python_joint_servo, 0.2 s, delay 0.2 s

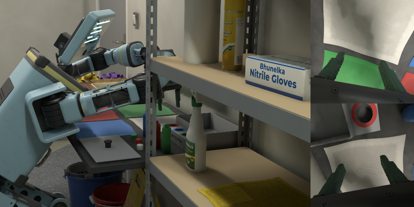R joints 145 21 -86 81 98 -98 151, 599 -92 105, 10 1 -99, -99 0 -10, 72. L joints 147 22 -90 81 -80 96 150, 605 105 104, 11 1 -99, -99 0 -11, 71. Torso joints 203. Base. Camera -169 -1968 576, 34 91 -22, 94 -35 1
right.servo_j([2.525, 0.369, -1.508, 1.419, 1.714, -1.712, 2.634])
right.gripper.move(0.072)
left.servo_j([2.561, 0.387, -1.571, 1.414, -1.404, 1.684, 2.611])
left.gripper.move(0.071)
torso.move(0.203)
base.move(0.000, 0.000, 0.000)

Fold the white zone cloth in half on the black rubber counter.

right.servo_j([2.452, 0.353, -1.549, 1.362, 1.716, -1.675, 2.587])
right.gripper.move(0.046)
left.servo_j([2.477, 0.351, -1.599, 1.336, -1.409, 1.660, 2.563])
left.gripper.move(0.046)
